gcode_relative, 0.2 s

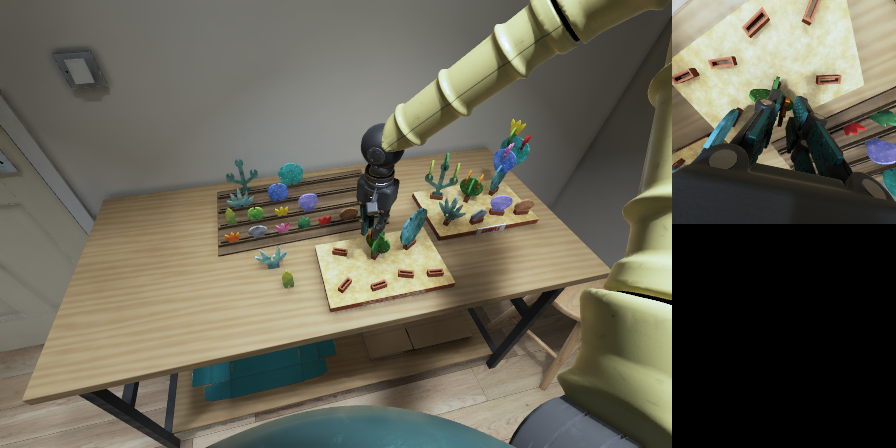R 630 -302 119, 0 0 -100, 77 63 0, 18. Base. Camera 126 -28 702, 66 -23 -71, -33 -94 0

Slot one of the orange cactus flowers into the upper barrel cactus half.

G4 P0
